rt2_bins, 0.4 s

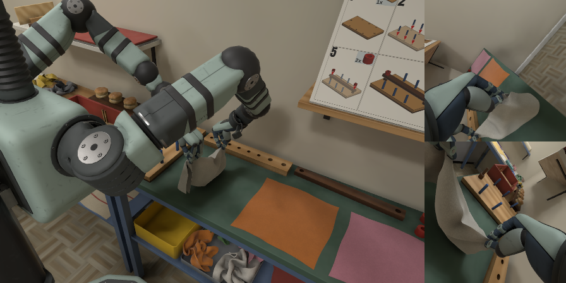R 532 -166 107, 1 1 -100, 1 100 1, 0, tips 13 30 104, 18 39 104, 6 38 105, -11 38 103. L 367 -160 159, -1 0 -100, 0 100 0, 0, tips 14 -39 101, 19 -47 107, 4 -44 104, -11 -38 102. Base. Camera -156 -570 694, 69 44 -58, 55 -84 2

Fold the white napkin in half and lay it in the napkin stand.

0 140 131 153 128 128 128 255 128 128 128 128 128 128 128 128 128 128 128 128 128 128 128 128 128 128 255 128 128 128 128 126 129 128 128 128 128 128 128 128 128 128
